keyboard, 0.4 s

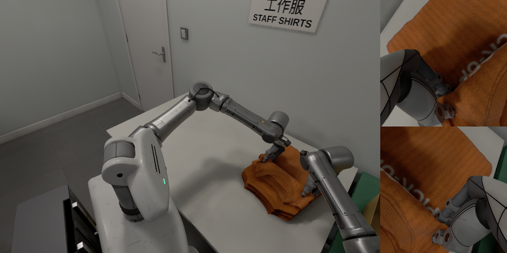R 472 708 429, -35 90 -27, 71 44 55, 6, tips 15 29 134, 25 51 134, 8 53 136, -12 52 132. L 369 710 602, -41 90 -18, -82 -44 -37, 7, tips 15 -29 134, 25 -51 135, 6 -53 136, -12 -52 132. Base. Camera 792, -1 63 78, 100 2 0

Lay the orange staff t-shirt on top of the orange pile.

R> a1 f2 i5 e2 l7 x6 L> a1 f2 s1 i4 q2 l8 x7
